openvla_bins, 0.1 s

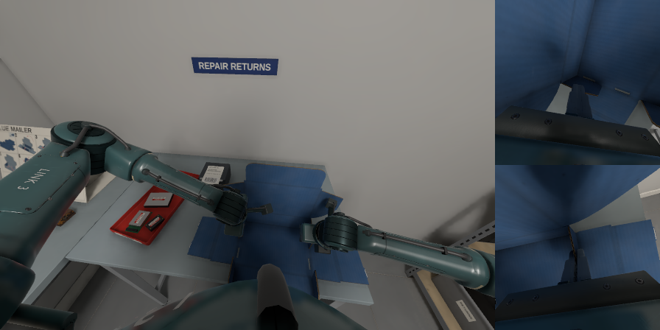R 210 235 544, 5 43 90, 99 9 -10, 2. L -22 179 553, 8 41 91, -14 91 -40, 0. Base. Head 7 40. Camera 579, 0 -77 -64

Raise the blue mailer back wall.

128 128 128 128 128 128 7 128 128 128 128 128 128 1 128 128 128 128 128
